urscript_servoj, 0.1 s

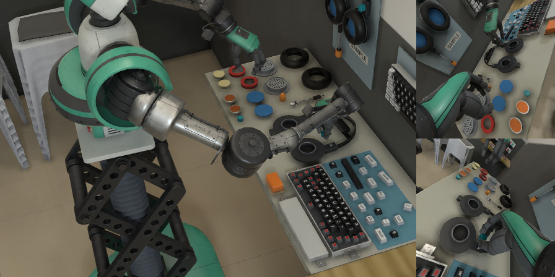R joints 59 36 -57 68 96 -74 -68, 542 -159 63, -1 1 -100, 5 100 1, 12, tips 15 32 125, 24 58 126, 6 60 125, -10 42 57, -22 41 52. L joints 46 60 -54 129 52 -65 28, 415 122 131, 0 1 -100, -82 57 0, 26, tips 15 -26 125, 24 -68 125, 6 -67 125, -10 -40 66, -21 -40 59. Torso joints 327. Base. Camera -58 -1369 1249, 16 73 -66, 95 -29 -9
servoj([1.0331, 0.6331, -1.0015, 1.1819, 1.6745, -1.2879, -1.1897]) # right
rq_move(222) # right
set_thumb([0.015, 0.032, 0.125]) # right
set_index([0.024, 0.058, 0.126]) # right
set_middle([0.006, 0.060, 0.125]) # right
set_ring([-0.010, 0.042, 0.057]) # right
set_little([-0.022, 0.041, 0.052]) # right
servoj([0.8043, 1.0475, -0.9456, 2.2512, 0.9100, -1.1394, 0.4871]) # left
rq_move(185) # left
set_thumb([0.015, -0.026, 0.125]) # left
set_index([0.024, -0.068, 0.125]) # left
set_middle([0.006, -0.067, 0.125]) # left
set_ring([-0.010, -0.040, 0.066]) # left
set_little([-0.021, -0.040, 0.059]) # left
set_torso([0.327])
set_base([0.000, 0.000, 0.0000])

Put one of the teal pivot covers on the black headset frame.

servoj([1.0755, 0.5476, -1.0065, 0.9760, 1.6923, -1.3734, -1.4133]) # right
rq_move(255) # right
set_thumb([0.015, 0.040, 0.123]) # right
set_index([0.023, 0.054, 0.124]) # right
set_middle([0.006, 0.056, 0.124]) # right
set_little([-0.021, 0.041, 0.052]) # right
servoj([0.8040, 1.0485, -0.9453, 2.2534, 0.9100, -1.1395, 0.4883]) # left
set_index([0.024, -0.067, 0.125]) # left
set_ring([-0.010, -0.041, 0.066]) # left
